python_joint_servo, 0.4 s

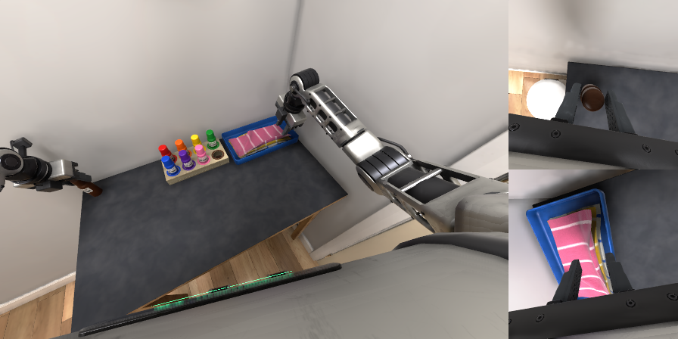R joints 44 23 -31 75 -144 88 -83, 580 -223 875, 28 7 -96, -93 -24 -29, 36. L joints 25 55 -23 77 54 -66 11, 508 482 844, 39 6 -92, 14 -99 -1, 37. Torso joints 451. Base. Head -12 55. Camera 111 -15 1313, 56 -12 -82, -21 -98 0
right.servo_j([0.761, 0.401, -0.538, 1.306, -2.518, 1.539, -1.453])
right.gripper.move(0.036)
left.servo_j([0.430, 0.969, -0.403, 1.350, 0.941, -1.153, 0.192])
left.gripper.move(0.037)
torso.move(0.451)
base.move(0.000, 0.000, 0.000)
head.move(-0.208, 0.960)

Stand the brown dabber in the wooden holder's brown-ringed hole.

left.gripper.move(0.024)
head.move(-0.209, 0.960)
